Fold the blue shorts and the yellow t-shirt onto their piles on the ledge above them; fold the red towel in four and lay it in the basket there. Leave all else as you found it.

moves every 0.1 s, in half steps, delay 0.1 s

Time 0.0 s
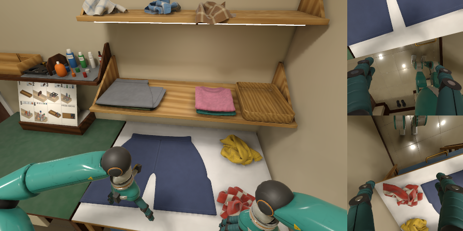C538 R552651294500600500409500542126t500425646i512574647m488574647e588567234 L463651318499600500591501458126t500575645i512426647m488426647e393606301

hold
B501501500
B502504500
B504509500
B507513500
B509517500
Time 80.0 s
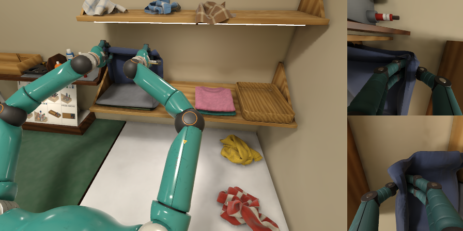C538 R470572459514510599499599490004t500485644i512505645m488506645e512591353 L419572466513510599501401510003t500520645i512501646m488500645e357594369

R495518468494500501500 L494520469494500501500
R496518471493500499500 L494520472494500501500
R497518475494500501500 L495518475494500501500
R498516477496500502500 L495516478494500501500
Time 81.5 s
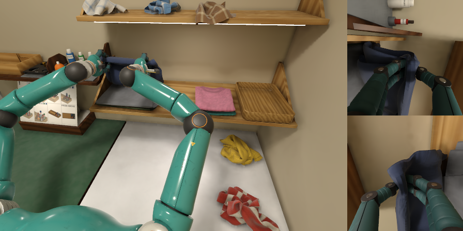C538 R468580449513518597498598482004t500485644i512505645m488506645e518591350 L418580456513519597503402519003t500520645i512501646m488500645e349595367

R498518477493500502500 L495520478492500501500
R497522475492500501500e510494490 L495520475492500501500
R497524472490500500500 L496524473490500502500e486496491
R496524471489500501500 L496524471489500501500
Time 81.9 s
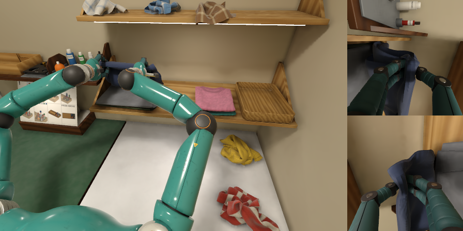C538 R468584444513524596497597477004t500485643i512505645m488506645e521590349 L417584450513524596503403523003t500520645i512501646m488500645e346596366

R495522468490500502500 L494524469489500501500
R495528468490500502500 L494528469489500501500
R495530468487500503500 L494530467489498501500
R495528468486500501500 L494530467486500501500
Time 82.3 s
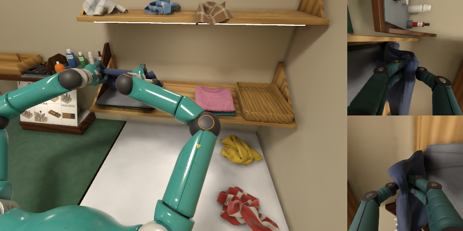C538 R467590437513531594496595469004t500485643i512505645m488506645e523590348 L416590444513531594504405531003t500520645i512501646m488500645e343595364

R495528468486500501500 L495528468485500503500
R497528469485500503500 L494528469485500503500
R498526470485500503500 L496528471485500503500
R496526471486500501500 L494526472486500501500
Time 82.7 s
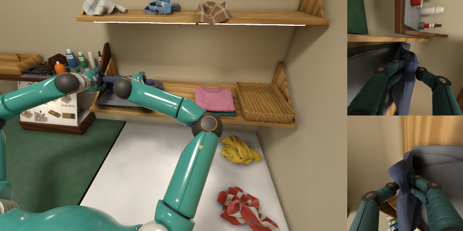C538 R466597430512541590494591459004t500485643i512505645m488507645e525590347 L415597436512541590506409541003t500520645i512501646m488500645e341595363

R496524473486500501500 L494524472486498501500
R496522473486500501500 L495522475486498501500
R498520477487500503500 L498520477487500503500
R498518480490500502500 L495518481489500501500e495494493
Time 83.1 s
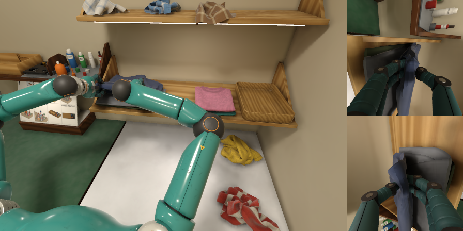C538 R465602424511551586494586450004t500486643i512506645m488507645e525590346 L414602430511551586507414550003t500520645i512500646m488499645e340595363

R498516483492500501500e501494496 L495516483492500501500
R499510489 L499508489
L500504497497500500500
hold
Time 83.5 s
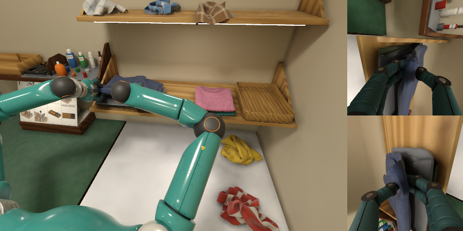C538 R464606420511556582493583445004t500486643i512506645m488507646e526590346 L414606427511555583508417555003t500520645i512500646m488499645e339594362

hold
hold
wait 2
R502496501497500500500t500521490i500484492m500483491 L499496502497500500500t500475488i500518489m500515491
R500492503494500501500t500508496i500498498m500497497 L500494503494500501500t500487494i500502496m500500497
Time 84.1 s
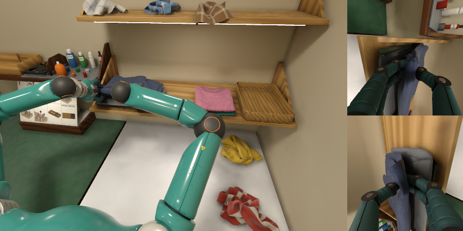C538 R464606420511556582493583445004t500486643i512506645m488507646e526590346 L414606427511556582508417556003t500520645i512500646m488499645e339595362

R502490504493500502500t500490501i500517501m500516500 L500494503494500501500t500505500i500481500m500479501
R500492503493500502500t500480502i500524501m500524501 L500494503494500501500t500515502i500474501m500469502
R500494503494500501500t500478502i500527501m500526501 L502494501493500502500t500518502i500474500m500472501
R499494502493500499500t500487502i500516501m500515501 L502494501493500502500i500477500m500482500
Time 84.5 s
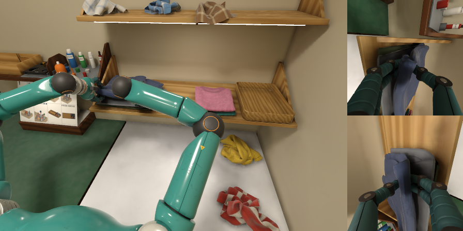C538 R465605421510560579492580441024t500478644i512518646m488519646e525589346 L414605427511560579508420559022t500523645i512486646m488483646e340594362

R499496502493500499500t500496500i500507500 L500494500493500499500t500504500i500488500m500494500
R500498503493500502500 L499494502493500499500i500496500
R502498501493500502500t500501500m500503500 L502496501493500502500t500499500
R500498500494500501500m500503500 L502496501493500502500
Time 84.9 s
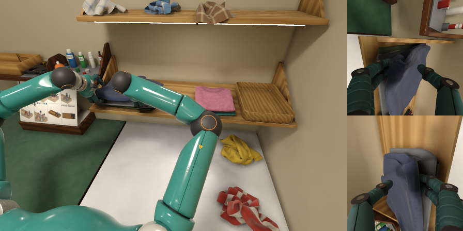C538 R464604421510564576492577436050t500465645i512533646m488532647e523589346 L414604428511564576508423564052t500535646i512466646m488466647e342593362

R500496500494500501500 L500496500494500501500
R500496500494500501500i500499500 L498496499494500501500
R498496499493500502500m500499500 L500498497494500501500
R498498499492500501500 L501498498493500502500
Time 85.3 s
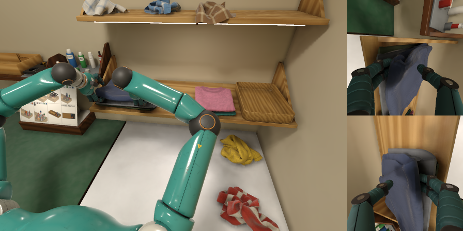C538 R465603421510568573491574433052t500466645i512534646m488535647e522588347 L414603428510568573509427567051t500535646i512466646m488466647e344592363

R500498500493500499500 L501498498493500502500
R501498498494500501500 L498498499494500501500
R499496494496500502500m500499500 L498496496494500501500
R499496492496500502500 L499496492494498501500
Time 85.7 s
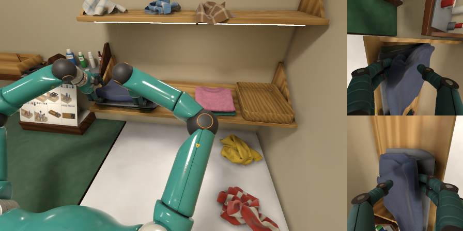C538 R465603421509572569491570429051t500466645i512533646m488534647e521588347 L414603427509571569510430571051t500535646i512466646m488466647e345591363

R497498487494500501500 L499498486
R498500483 L498500483497500500500
R496500479497500500500 L496500479494500501500
R497498475497500500500 L495500475494500501500
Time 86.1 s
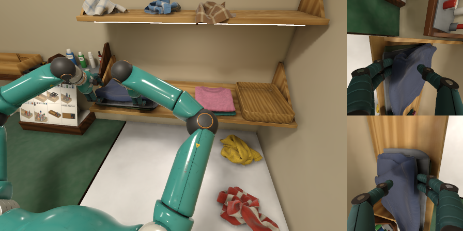C538 R464603418509574567490567427051t500466645i512533646m488534647e521587347 L414603425509574567510432573051t500535646i512467646m488466647e346590363

R496498473494500501500 L496500473
R496498473 L496498473497500500500
R494498472497500500500 L494498472496500502500
R496496471497500500500 L496496471
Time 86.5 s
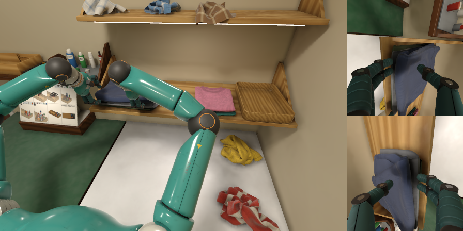C538 R463602412508576565490565425051t500466645i512533646m488533647e521586346 L413602419508575565510434575051t500535646i512467646m488466647e344590361

R495494468 L497494469497500500500
R495490465 L495490465
R495486462 L495488462
R495484462 L493486461
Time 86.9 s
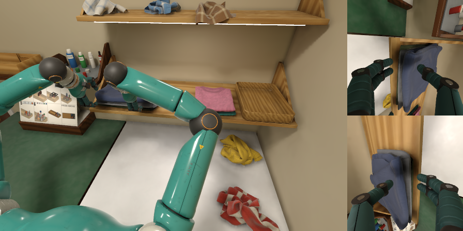C538 R462601405508576564490564424051t500466645i512533646m488533647e522584344 L412601412508577564510436576051t500535646i512467646m488466647e342588360

R494484459 L494484459
R494484459 L494482459
R496490473 L496490473
hold
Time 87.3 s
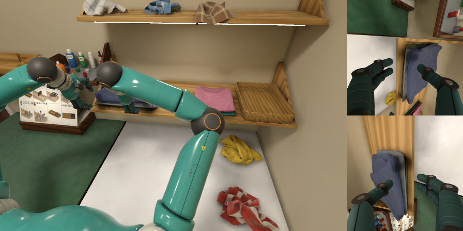C538 R461597396508576564490565424051t500466645i512533646m488533647e523582341 L411597403508577564510436576051t500535646i512467646m488466647e341586357

hold
L500500503
hold
hold
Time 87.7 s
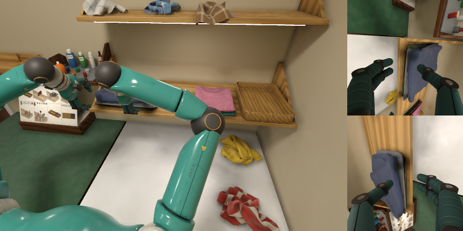C538 R461597395508577564490564424051t500466645i512533646m488533647e523581341 L410597402508577564510436576051t500535646i512467646m488466647e341586357

B500498500
B500493499
B499485499
B498478498
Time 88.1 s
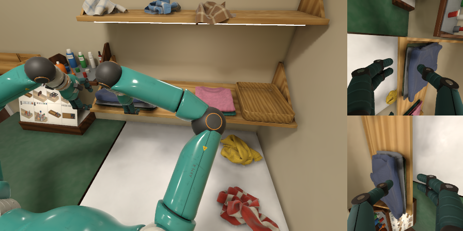C538 R463597395509577564490564424051t500466645i512533646m488533647e524581341 L412597402508577563510436576051t500535646i512467646m488466647e342586357

B498473498
B498469498
B498468498
B498469498
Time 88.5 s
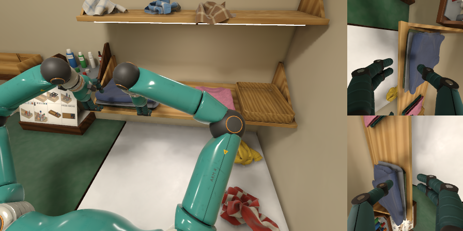C538 R476597392509577564490564424051t500466645i512533646m488533647e536581338 L425597399509577563511436576051t500535646i512467646m488466647e354586355

B498472498
B498477498
B498483498
B499490499
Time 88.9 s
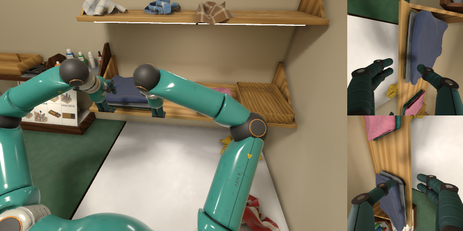C538 R489597389509577564489564424051t500466645i512533646m488533647e548581335 L438597397509577563511436576051t500535646i512467646m488466647e366586353

hold
hold
R503514490499496494500 L494514495 B500500500
R513530477498492490500 L495526488
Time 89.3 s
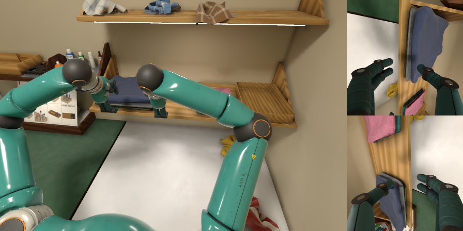C538 R490597389509577564490564424051t500466645i512533646m488533647e551581334 L439597397509577563511436576051t500535646i512467646m488467647e369586353

R524536471497488487500 L495532483
R524540471496488486500 L493534484
R521544471497486485500 L488538483
R522546469495486483500 L490540481
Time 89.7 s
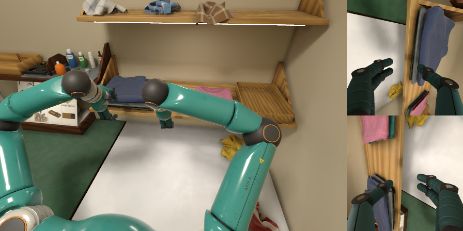C538 R495606383512577563503563423050t500466645i512533646m488533647e557584333 L438605393509577564511436576051t500535646i512467646m488467647e366589353

R528550469494486482500 L490542481
R531554471495484481500 L491542482500498500500
R533556473495482481500 L490544481
R536558475495482481500 L490544481
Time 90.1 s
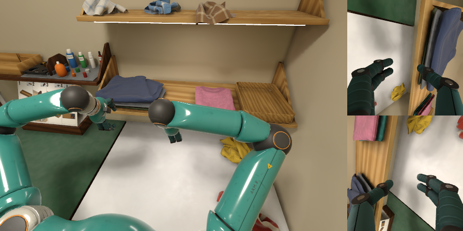C538 R501618376515577563521559422050t500466645i512533646m488533647e564588331 L436614389508576564510435576051t500535646i512467646m488467647e361592352

R539562480495482478500e535520479 L488544483498500499500
R540564486495482478500 L490544484e481512492
R542564490495482478500 L491542485e484508492
R546568494493484477500 L491542485
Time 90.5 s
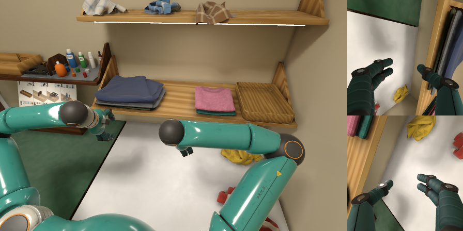C538 R510631372519576563541552425050t500466645i512533646m488533647e572593327 L433623385509576564510435576051t500535646i512467646m488467647e357595350

R550574499493484477500 L490544487
R547572502495484478500 L492540488
R532548503495490483500 L495526491
R517526501498494490500 L497512495
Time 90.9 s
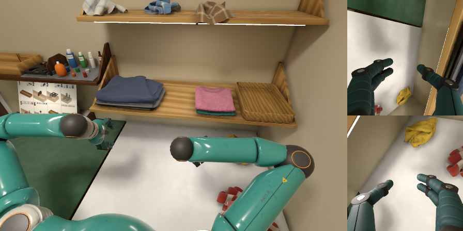C538 R520647372524575562558540429050t500466645i512533646m488533647e579601323 L432632382509576564510436576051t500535646i512467646m488466647e354598349

R510516500 L497508497
R510514500498498496500 L498508499
R509514502498496496500 L498508499
R510514503499496494500 L498506499
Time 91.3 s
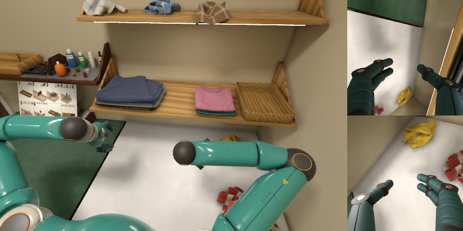C538 R523650373526574562561537430050t500466645i512533646m488533647e581603322 L431634381509577564510436576051t500535646i512467646m488467647e353599349

R512514502e506522502 L498506499
R507514504499496494500e507550516 L498508499
R505514504499494494500e506588531 L498508499
R509516502498496496500e505616532 L498508496e498502499
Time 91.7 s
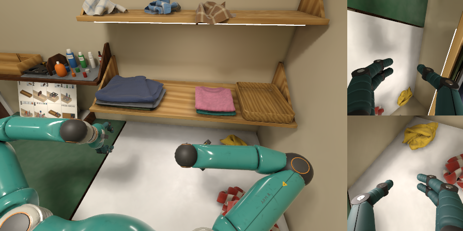C538 R525653373527574562565534432050t500466645i512533646m488533647e582609323 L431636381509577564510436576051t500535646i512467646m488467647e352599349

R522524502498498493500e501630524 L498512496e500500497
R529532506498496490500e503610505 L497516495
R531536507497494487500e509576489 L497518495
R529536508497492487500e511554480 L497520495e499516507
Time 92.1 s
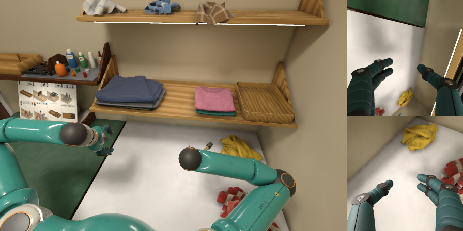C538 R529659374529573562569529434050t500466645i512533646m488533647e584634328 L430639380509577564510436576051t500535646i512467646m488467647e352600349

R528534507497492487500e511550478 L498520496e509552530
R528530507499492489500e509548476 L501518496500502503500e520588558
R526532506499492489500e507550475 L503516497e544626572
R532532505499492486500e514534467 L497514497498500499500e547628562
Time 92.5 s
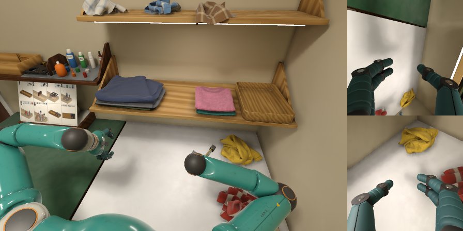C538 R536666376531572562576521438050t500466645i512533646m488533647e586646323 L430643379509576564512436576051t500535646i512467646m488467647e353610355

R541534510497490485500e527492455 L494508501e527576530
R538530510497492487500e530466454 L497502500500498500500e510520510
R522518505499496492500e516474474 Le505500507
R506506502500498497500
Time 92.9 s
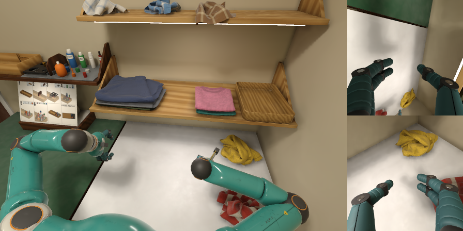C538 R543672378535570563581512442050t500466645i512533646m488533647e591646315 L429644379509577563510436576051t500535646i512467646m488467647e359628363

hold
hold
R509502518501498498500
R518508538503494497500
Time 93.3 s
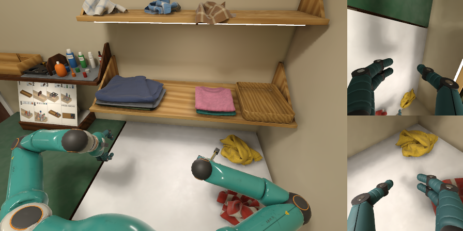C538 R544673379534569563581511443050t500466645i512533646m488533647e592645314 L429644379509577563510436576051t500535646i512467646m488467647e360628363

R524512553504490495500
R527512561504490493500
R531512567504488493500
R531514572505486494500
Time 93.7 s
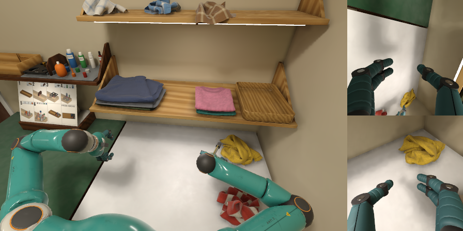C538 R549675391533567567586509449050t500466645i512533646m488533647e592645312 L429644379509577563510436576051t500535646i512467646m488467647e360628363

R535516575505486491500
R533516576505486491500
R533514576506486492500
R533514573505486494500
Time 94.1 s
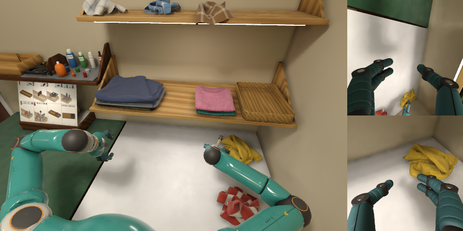C538 R556678408530562572591505458050t500466645i512533646m488533647e592647313 L429644379509577563510436576051t500535646i512467646m488467647e360628363

R531514569505488494500
R528512564505490494500
R523512555504490493500
R519508544502492494500
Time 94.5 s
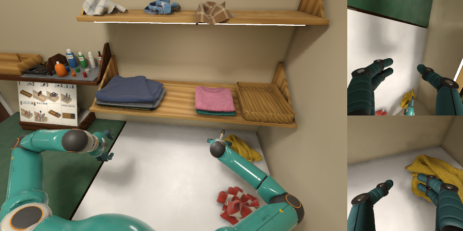C538 R563681423526559577594502467050t500466645i512533646m488533647e590650316 L429644379509577563510436576051t500535646i512467646m488467647e360628363

R511504524
hold
R500500500
hold
R502500501500498500500t500496500i500505500m500504500
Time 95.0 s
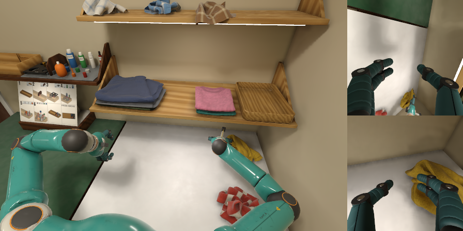C538 R564682428525558578595500469050t500466645i512533646m488533647e588651318 L429644379509577563510436576051t500535646i512467646m488467647e360628363

R509502515497498500500t500495500
R516502528490500500500t500496500
R518506538486500501500m500502500
R521508543483500502500
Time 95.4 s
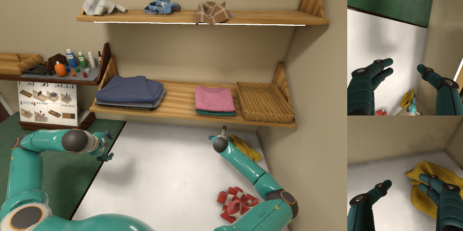C538 R566682431525560576595499470058t500462645i512537646m488537647e587650320 L429644379509577563510436576051t500535646i512467646m488467647e360628363

R524512543482500500500
R524516543482498500500
R523522542480498499500
R521526538479500501500
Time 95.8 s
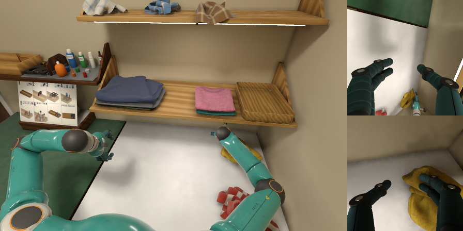C538 R571685440524570567596496471059t500461645i512537646m488537647e580649330 L429644379509577563510436576051t500535646i512467646m488467647e360628363

R517528532479500501500
R515530525480500499500
R510532519484500500500
R509532515490500500500
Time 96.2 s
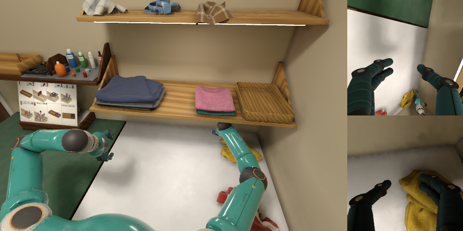C538 R575691447523580555596491472059t500461645i512537646m488537647e569648341 L429644379509577563510436576051t500535646i512467646m488467647e360628363

R507536511
R505538507
R505538504500500500500
R503532503
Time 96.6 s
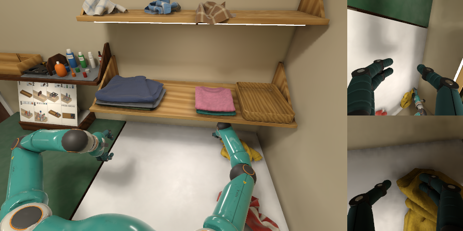C538 R577699450523582552596490473059t500461645i512537646m488538647e563650345 L429644379509577563510436576051t500535646i512467646m488467647e360628363

R502520501
hold
hold
hold
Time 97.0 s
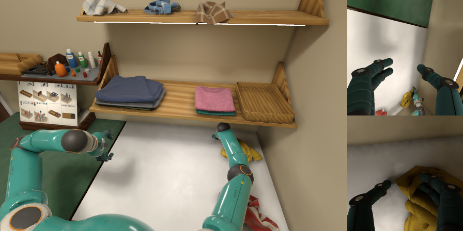C538 R577702450524582552596490473059t500462645i512538646m488538646e562651345 L429644378509577563510436576051t500535646i512467646m488467647e360628363

hold
Rt500499500
Rm500499501
hold
hold
hold
hold
Rm500499501
hold
hold
hold
Rt500499501
hold
hold
hold
Rm500499500
hold
Rt500498500
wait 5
Rt500499499
hold
hold
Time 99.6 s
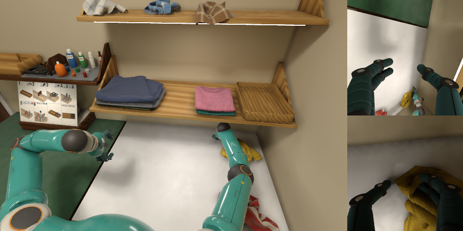C538 R577702450524582552596490473060t500461645i512538646m488538646e562651345 L429644378509577563510436576051t500535646i512467646m488467647e360628363

Rt500499500
Rm500499501
hold
Rt500499501
hold
Rt500500501
hold
Rt500505500i500495500m500494500
R500510500498500499500m500495500
R500510500498500496500t500505500i500495500
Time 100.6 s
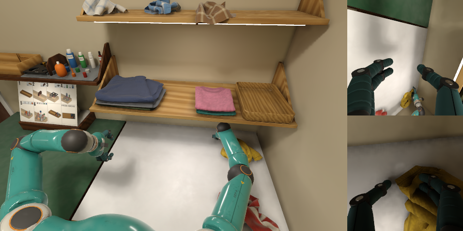C538 R577702450524582552596489473057t500463646i512536646m488537647e562651345 L429644378509577563510436576051t500535646i512467646m488467647e360628363

R500510500497500495500t500505500i500495500m500495500
R503510500497500495500t500505500i500495500m500495500
R503510500498500493500t500505500i500495500m500495500
R504510498496502492500t500505500i500495500m500495500
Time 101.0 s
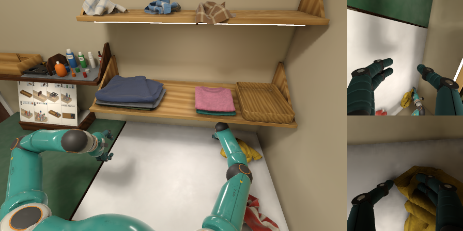C538 R576702451526582551595486474048t500467646i512530646m488534647e561651346 L429644378509577563510436576051t500535646i512467646m488467647e360628363

Rt500505500i500495500m500495500
R505512497497500495500t500505500i500495500m500494500
R507512498498500493500t500505500i500495500m500494500
R507512498496502492500t500505500i500495500m500494500
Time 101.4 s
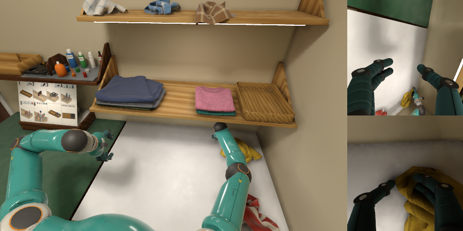C538 R576702451529581551595482474039t500470646i512524646m488529647e560650347 L429644378509577563510436576051t500535646i512467646m488467647e360628363

R505512497495502493500t500505500i500495500m500494499
R505512497495500493500t500505500i500495500m500494499
R505512497496500492500t500505500i500495500m500494500
R505512497496502492500t500505500i500495500m500495500
